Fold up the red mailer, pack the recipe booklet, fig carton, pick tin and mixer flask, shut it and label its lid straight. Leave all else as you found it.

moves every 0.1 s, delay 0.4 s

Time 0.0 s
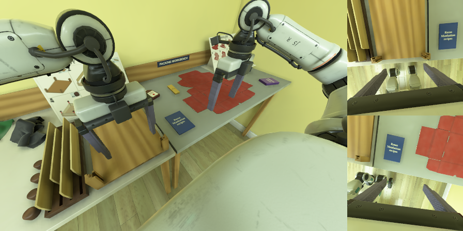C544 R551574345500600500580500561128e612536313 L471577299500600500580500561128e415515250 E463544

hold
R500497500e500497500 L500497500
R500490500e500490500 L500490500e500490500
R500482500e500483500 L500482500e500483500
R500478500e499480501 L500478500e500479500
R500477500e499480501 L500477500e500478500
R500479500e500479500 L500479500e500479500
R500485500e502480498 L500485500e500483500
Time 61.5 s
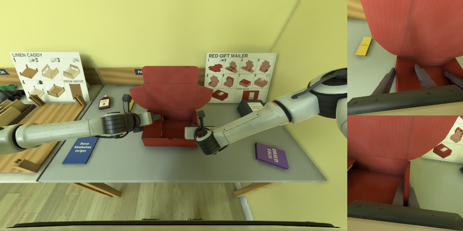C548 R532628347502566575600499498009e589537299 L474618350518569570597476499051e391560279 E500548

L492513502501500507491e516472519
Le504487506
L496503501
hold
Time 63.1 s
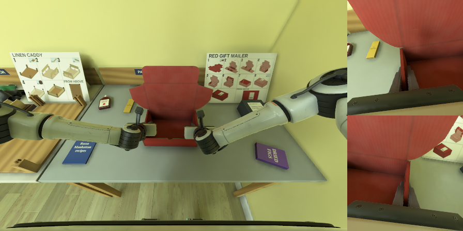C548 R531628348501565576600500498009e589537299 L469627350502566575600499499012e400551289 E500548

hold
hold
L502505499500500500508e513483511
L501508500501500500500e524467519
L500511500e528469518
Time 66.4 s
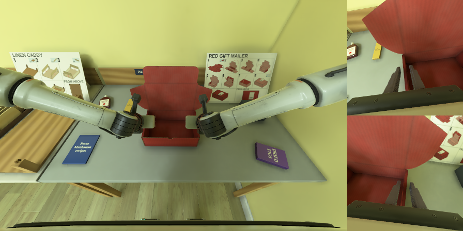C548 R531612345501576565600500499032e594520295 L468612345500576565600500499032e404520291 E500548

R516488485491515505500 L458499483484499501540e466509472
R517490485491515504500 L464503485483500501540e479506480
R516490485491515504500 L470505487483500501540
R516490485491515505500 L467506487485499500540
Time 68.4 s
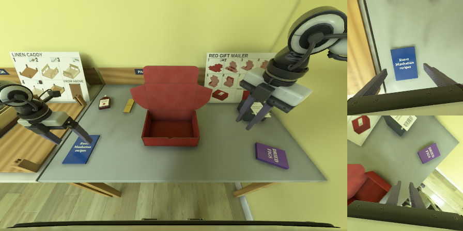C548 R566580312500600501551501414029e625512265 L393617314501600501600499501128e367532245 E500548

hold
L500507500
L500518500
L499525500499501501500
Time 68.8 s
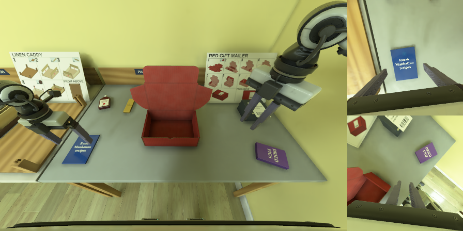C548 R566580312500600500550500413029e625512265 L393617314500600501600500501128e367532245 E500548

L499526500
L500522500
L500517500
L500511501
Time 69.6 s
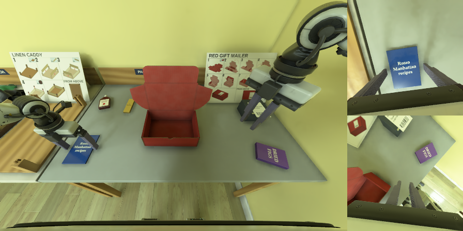C548 R566580312500600500550500413029e625512265 L392631314499600499600501500128e369534250 E500548

hold
hold
hold
hold
hold
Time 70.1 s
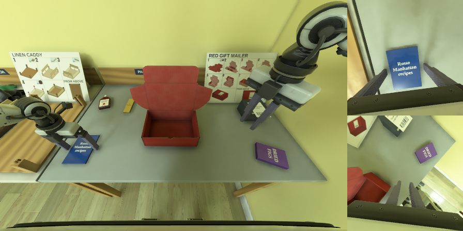C548 R566580312500600500550500413029e625512265 L392632314499600500600501500128e369534250 E500548

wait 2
L500494500
L502487501
L515476504
L530468506
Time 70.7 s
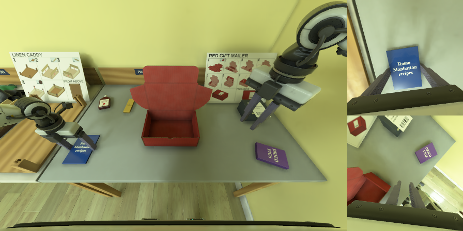C548 R566580312500600500550500413029e625512265 L392632314499600500600501500105e369534250 E500548

L540467508
L544471507
L546474507500501499500
L548477507
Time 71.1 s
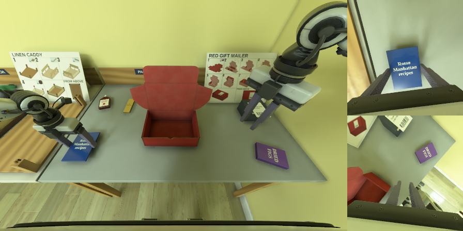C548 R566580312500600500550500413029e625512265 L399622316499600500600501500105e369532251 E500548

L549482508
L550486510
L551490512e527488535
L551492513e531488535
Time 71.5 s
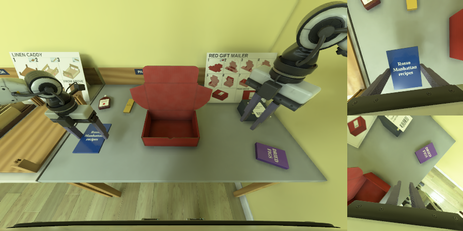C548 R566580312500600500550500413029e625512265 L419610319499600500600501499105e374527261 E500548

L551494514
L551496515
L551497515
L551498515
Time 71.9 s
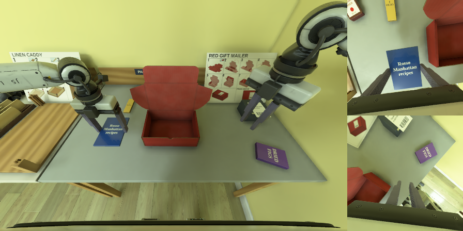C548 R566580312500600500550500413029e625512265 L442605324499600500600501499105e386522277 E500548

L550499515e544498525
L550500515500501500500
L549504516
L545508514
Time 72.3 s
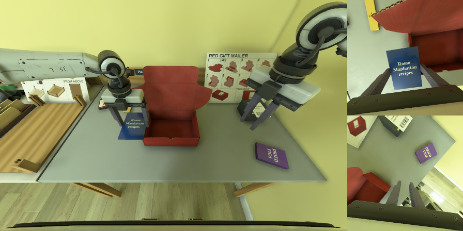C548 R566580312500600500550500413029e625512265 L465604331499600499600501499105e404522291 E500548

L527506509501500499500
L509502503
hold
hold
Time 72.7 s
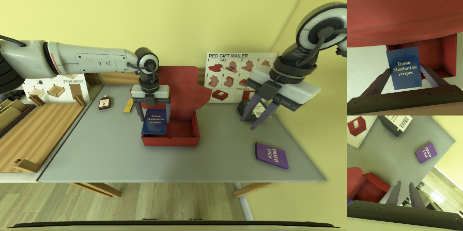C548 R566580312500600500550500413029e625512265 L486606337499600499600501498105e424524299 E500548

hold
hold
L499512502500499500500
L498525504
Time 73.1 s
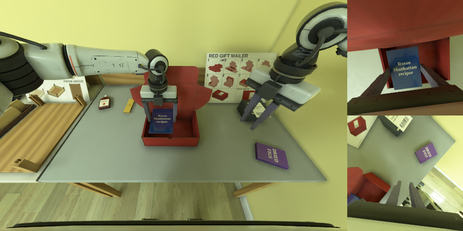C548 R566580312500600500550500413029e625512265 L489606338500600500600500499105e426524300 E500548

L499532503501499500500
L500533501
L500534499
L500532500
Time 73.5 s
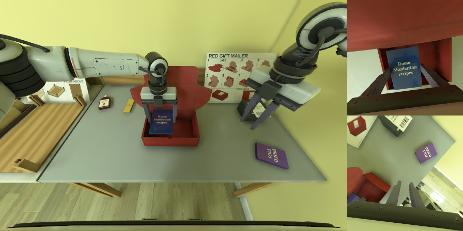C548 R566580312500600500550500413029e625512265 L488612339500600499600500499105e426527301 E500548

L500525500e504511501
L500516500500500500510e504505501
L499507500
L500502500
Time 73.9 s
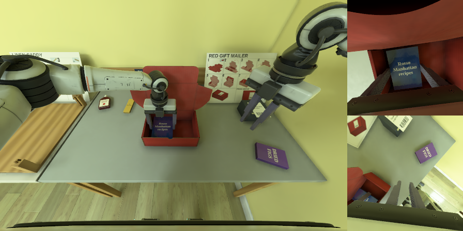C548 R566580312500600500550500413029e625512265 L488627339500600500600500500105e428535301 E500548

hold
hold
hold
R505494499500507498540 L500484500
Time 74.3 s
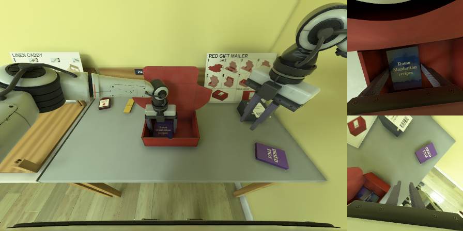C548 R566580312500600500550500413029e625512265 L488631339500600500600500500115e429537302 E500548

R511490499500513497540 L500469501
R515494498500516497540 L500463500
R518502497500517497540e504499492 L500465499
R520507497500517496540 L500465500
R521510497501517496540 L498465499500499500460
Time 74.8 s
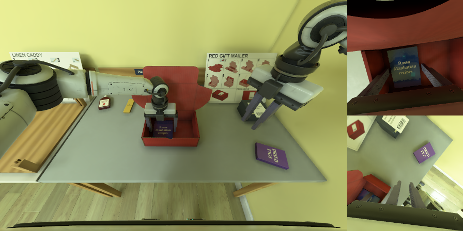C548 R569578312502600500541499409029e626512265 L488625339500600500600500500115e428533301 E500548

R524514497500517496540 L487468494500493500460
R526518497500517496500 L475472487499487500460
R529524496500517496500 L465475482499484500500
R533529495501516497500 L460478478499482500460e460481479
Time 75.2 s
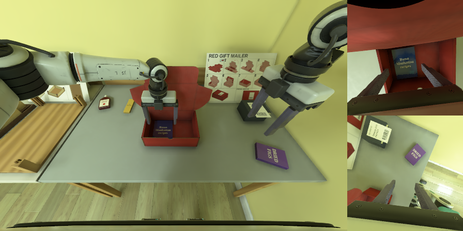C548 R577580310507600499516498401069e628513261 L488609339500600501600500501115e425525300 E500548

R536532495501515497500 L461482478499482500460e463485478
R537533495500514497500 L466484480499482501460
R536535495500513497500 L472489484499482501460
R535536496501512497500 L479492488499481500460
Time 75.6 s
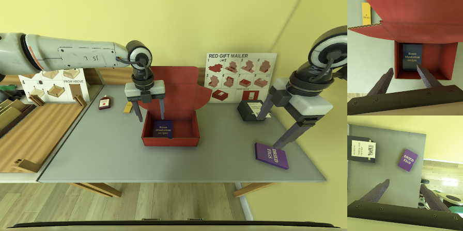C548 R590591309512599497490498401109e633519255 L474597332500600501597500524075e410517293 E500548

R533538496500510497500e506520489 L483493490500481500478
R528537497500507498500 L483494490500482501500
R516523498500504499500 L478493489499482501500
R505507499 L472490486499482500500
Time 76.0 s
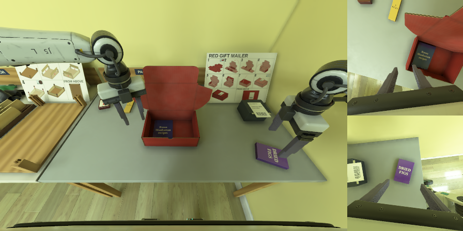C548 R606606307515599494469499405109e637527248 L461591324500600500587500550034e398514285 E500548

L465487483500482500500
L461485481500482500500
L458483484499485500500e473503465
L459483488499490500500e479502468
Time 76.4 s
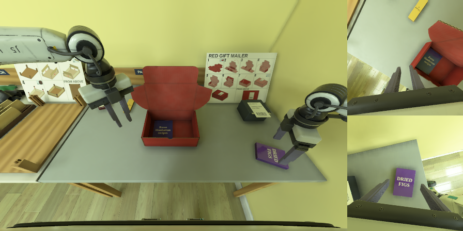C548 R614617306516598493462499407109e638532246 L451588319500600500569500572030e389513277 E500548

L475489493499495501500e488503482
L492497498e496502495
L500500501500500501500e501499501
L501500501
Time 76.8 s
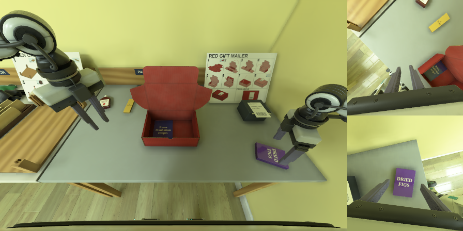C548 R614617306516598493463499407109e638532246 L434581312501600500551500586030e377514261 E500548

hold
R500502500
R499514502
R499525502501500500500
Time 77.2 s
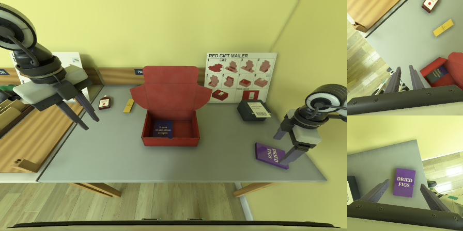C548 R614616306516598493463499407109e638532246 L431580311500600500550500587030e377515260 E500548

R500526502
R500521501
R500518500
R500515500
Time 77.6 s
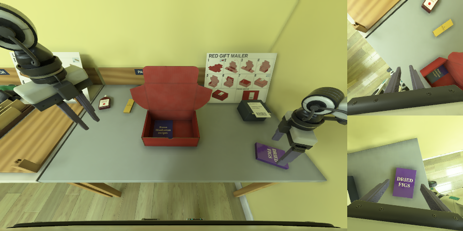C548 R614622306516598493463500407109e637533248 L432580311500600500550500587030e377515260 E500548

R500509500
hold
hold
R500499500500501500473
